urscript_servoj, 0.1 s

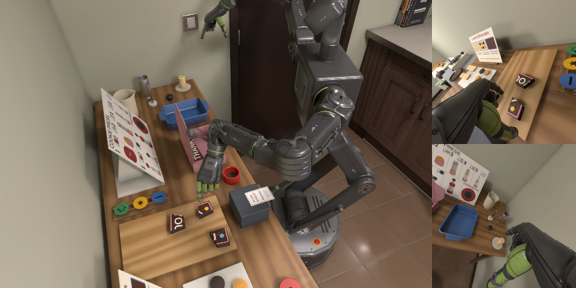R joints 0 116 20 104 107 -67 23, 436 -397 351, 0 0 -100, 100 0 0, 72, tips 15 -12 123, 15 106 124, 6 43 74, -10 40 66, -21 39 60. L joints 104 55 -112 110 59 -96 128, 489 346 118, 10 0 -99, -32 -95 -3, 54, tips 15 0 124, 15 -94 125, 6 -43 74, -10 -41 66, -21 -39 59. Torso joints 436. Base. Camera 413 1000 942, 3 -73 -68, -100 1 -6
servoj([-0.0028, 2.0228, 0.3544, 1.8115, 1.8622, -1.1680, 0.4032]) # right
rq_move(64) # right
set_thumb([0.015, -0.012, 0.123]) # right
set_index([0.015, 0.106, 0.124]) # right
set_middle([0.006, 0.043, 0.074]) # right
set_ring([-0.010, 0.040, 0.066]) # right
set_little([-0.021, 0.039, 0.060]) # right
servoj([1.8066, 0.9590, -1.9612, 1.9157, 1.0365, -1.6769, 2.2413]) # left
rq_move(112) # left
set_thumb([0.015, 0.000, 0.124]) # left
set_index([0.015, -0.094, 0.125]) # left
set_middle([0.006, -0.043, 0.074]) # left
set_ring([-0.010, -0.041, 0.066]) # left
set_little([-0.021, -0.039, 0.059]) # left
set_torso([0.436])
set_base([0.000, 0.000, 0.0000])

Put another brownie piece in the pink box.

servoj([-0.0041, 2.0271, 0.3580, 1.8058, 1.8674, -1.1710, 0.4000]) # right
rq_move(65) # right
set_index([0.016, 0.106, 0.124]) # right
servoj([1.7706, 0.8840, -1.9746, 1.6100, 1.1128, -1.6745, 2.1837]) # left
rq_move(110) # left
set_thumb([0.015, 0.001, 0.125]) # left
set_torso([0.434])
